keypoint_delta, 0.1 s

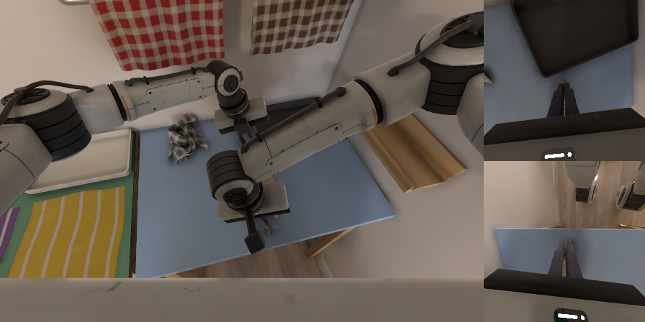R 70 515 167, 34 94 4, -94 34 -5, 7. L 46 515 400, 33 94 3, 94 -34 5, 5. Base. Head 0 56. Camera 574, 0 83 56, 100 0 0

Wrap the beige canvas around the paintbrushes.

R500505500494502500502498500 L499506499504498500496502500 B500500500
